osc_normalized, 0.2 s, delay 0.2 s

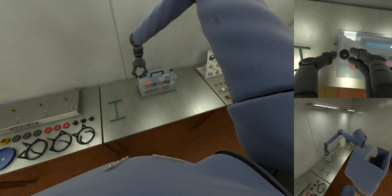R 879 30 216, 0 0 -100, 30 -96 0, 34, tips 0 -29 176, 15 28 178, -15 28 178. Base. Head -2 54. Camera 132 -5 893, 58 -2 -81, -4 -100 0

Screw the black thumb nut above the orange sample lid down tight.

[-0.001, -0.002, -0.001, 0.001, 0.000, 0.473, 0.69, 0.000, 0.000, 0.004, 0.000, -0.003, -0.001, 0.000, 0.003, 0.004, 0.000, 0.000, 0.000, 0.000, 0.000]
